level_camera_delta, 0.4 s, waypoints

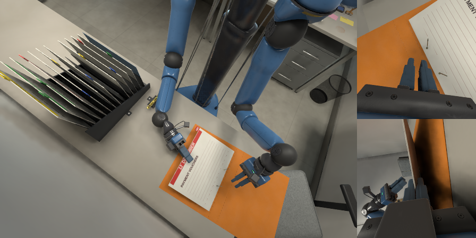R 128 721 100, 61 17 -77, -16 98 9, 6. L 319 679 4, -38 84 -38, -43 20 88, 13. Base. Camera 760, 10 92 37, 99 -11 0

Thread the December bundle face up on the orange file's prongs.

R500499500500500499516 L500500500 B500500500
